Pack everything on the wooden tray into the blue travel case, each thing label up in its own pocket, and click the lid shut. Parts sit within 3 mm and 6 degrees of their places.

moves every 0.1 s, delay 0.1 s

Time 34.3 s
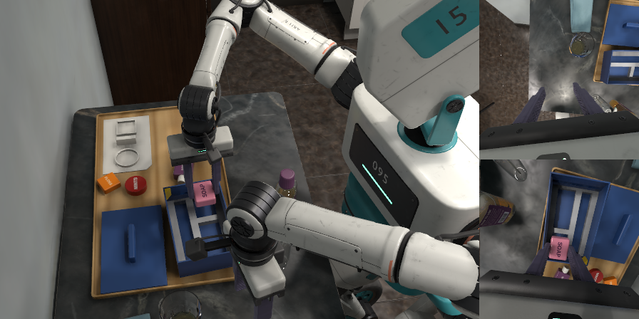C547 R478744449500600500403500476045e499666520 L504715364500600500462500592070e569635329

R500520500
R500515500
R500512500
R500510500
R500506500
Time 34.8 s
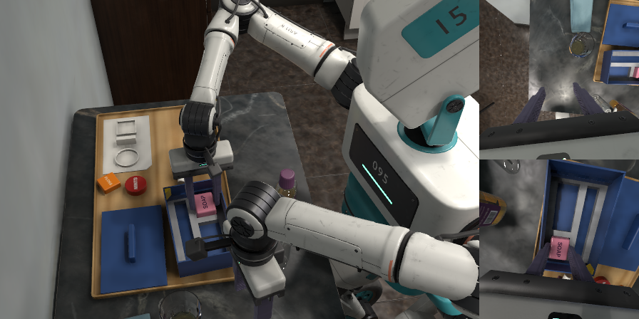C547 R478754449500600500403500476045e498670520 L504715364500600500462500592070e569635329

hold
hold
R500500500500500500510
R500500500500500500508
hold
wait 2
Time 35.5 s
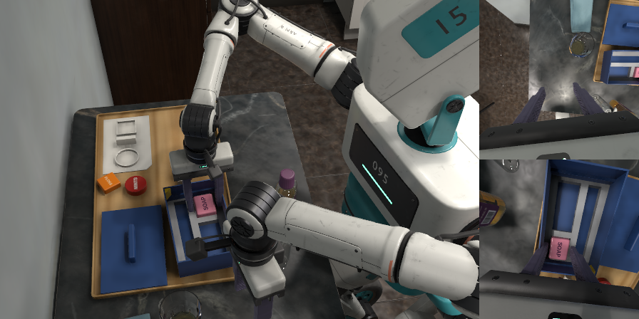C547 R478755449500600500403500476055e498671520 L504715364500600500462500592070e569635329

hold
R500494500
R500484500500501500500
R499472502500503500500
R497461506500505500500e509486506
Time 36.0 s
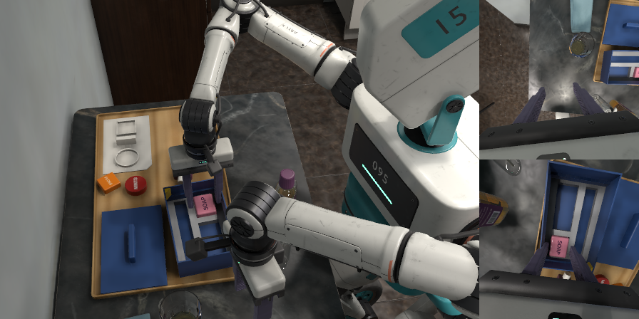C547 R478750449500600500403500477053e498670520 L504715364500600500462500592070e569635329

R493460517500507500500e514489514
R487471532500509500500e517500522
R483489542500511499500e518511527
R481506546500511499500e517517526
R481517545501510500500
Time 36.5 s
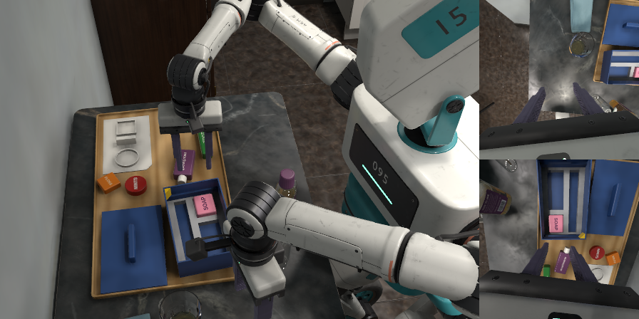C547 R472736465500600499400500494053e506668530 L504715364500600500462500592070e569635329

R482522542501508500500
R486522533501506500500
R492519520
R496513509501501501500
hold
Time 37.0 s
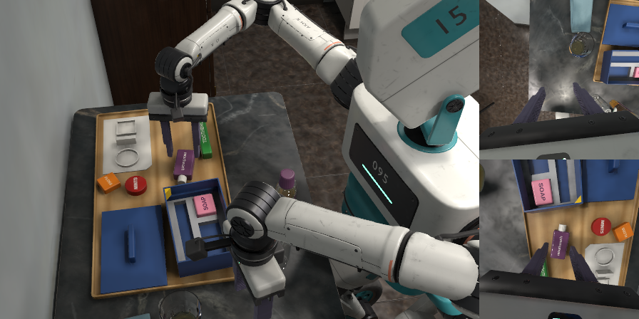C547 R465746482500600500400500505053e513678539 L504715364500600500462500592070e569635329

R500501500
hold
hold
R500510500
R500520500
R500520500
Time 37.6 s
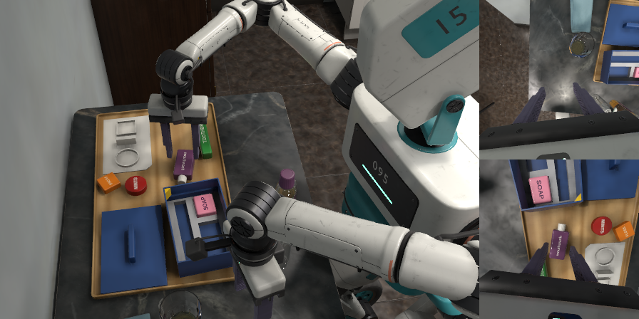C547 R465749482500600500400500505053e513678540 L504715364500600500462500592070e569635329

R500515500
R500508500
hold
hold
R499500500499500500460
